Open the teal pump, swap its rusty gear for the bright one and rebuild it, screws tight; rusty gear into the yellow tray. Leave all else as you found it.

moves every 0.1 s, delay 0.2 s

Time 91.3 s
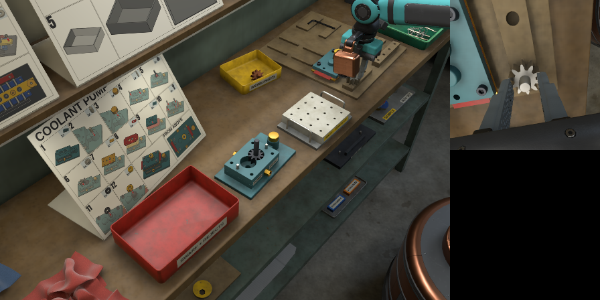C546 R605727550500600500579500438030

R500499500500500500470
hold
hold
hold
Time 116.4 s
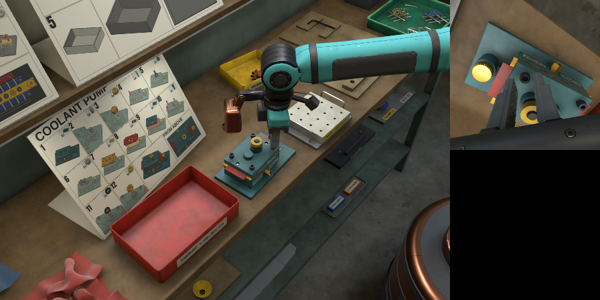C546 R536718469500600500506500400020

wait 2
R501505500
R500511501
R500514501
R501510500
R502505498
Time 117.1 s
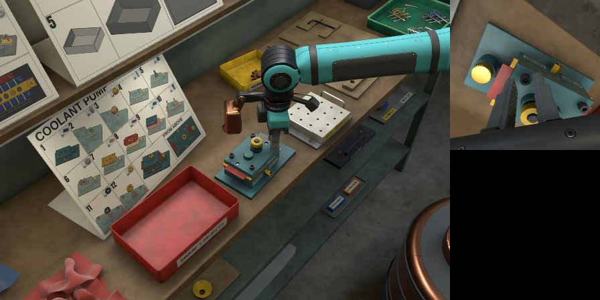C546 R536720469500600500506500400020

R503501495500500500494
R507499496
R511499499
R511498502
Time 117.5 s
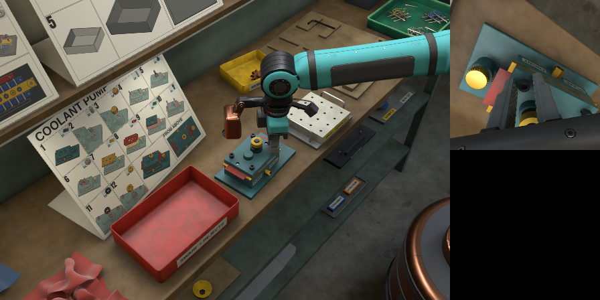C546 R536723468500600500506500400015

R506498505
R497498506
R490499506500500500500
R486499504
